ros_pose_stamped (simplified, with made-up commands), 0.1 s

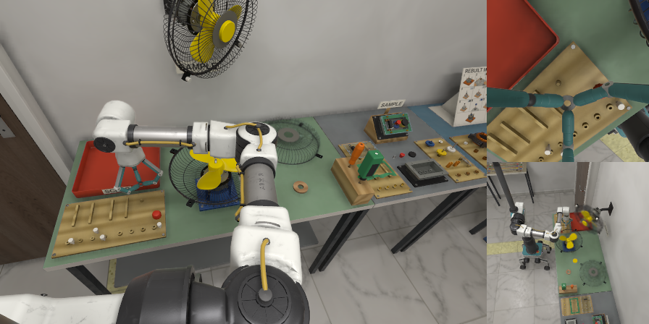R 526 102 893, 0 0 -100, -91 -42 0, 15, tips 0 -13 167, 12 7 168, -12 7 168. Base. Camera -39 -154 1601, 69 -10 -72, -9 -99 6
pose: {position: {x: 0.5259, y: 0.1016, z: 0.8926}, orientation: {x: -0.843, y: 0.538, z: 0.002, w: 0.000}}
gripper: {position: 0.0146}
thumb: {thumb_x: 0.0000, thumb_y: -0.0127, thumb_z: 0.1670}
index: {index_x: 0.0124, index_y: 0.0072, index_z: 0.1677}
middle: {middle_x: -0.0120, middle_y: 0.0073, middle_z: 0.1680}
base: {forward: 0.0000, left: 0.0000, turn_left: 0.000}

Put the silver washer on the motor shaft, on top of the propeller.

pose: {position: {x: 0.5277, y: 0.0891, z: 0.9414}, orientation: {x: -0.843, y: 0.538, z: 0.003, w: -0.002}}
gripper: {position: 0.0000}
thumb: {thumb_x: 0.0000, thumb_y: -0.0114, thumb_z: 0.1664}
index: {index_x: 0.0099, index_y: 0.0057, index_z: 0.1662}
middle: {middle_x: -0.0093, middle_y: 0.0051, middle_z: 0.1663}
base: {forward: 0.0000, left: -0.0002, turn_left: 0.000}
